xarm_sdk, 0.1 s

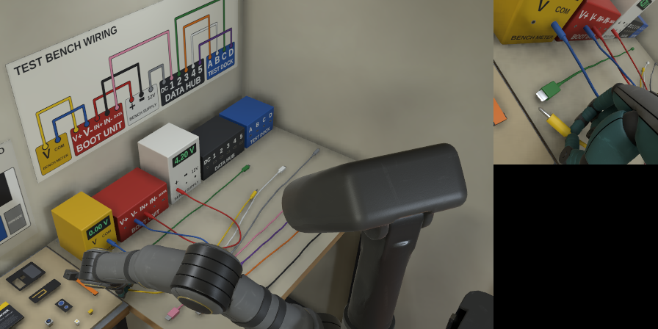R 521 28 15, 4 3 -100, 29 -96 -2, 0, tips 14 33 91, 16 45 92, 6 37 57. Base. Camera -172 526 995, 47 -64 -61, -80 -61 2
arm.set_servo_cartesian([520.6, 27.9, 14.9, -178.9, -2.9, 16.5])
arm.set_gripper_position(0)
arm.move_thumb(14.1, 33.1, 90.8)
arm.move_index(15.5, 45.4, 92.4)
arm.move_middle(5.7, 36.7, 57.0)
base.move(0.0, 0.0, 0.0)

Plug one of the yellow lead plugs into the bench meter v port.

arm.set_servo_cartesian([533.3, 13.4, 48.4, -176.6, -3.7, 6.7])
arm.set_gripper_position(4)
arm.move_thumb(17.1, 47.6, 81.8)
arm.move_index(18.5, 32.4, 82.4)
arm.move_middle(5.7, 36.7, 56.9)
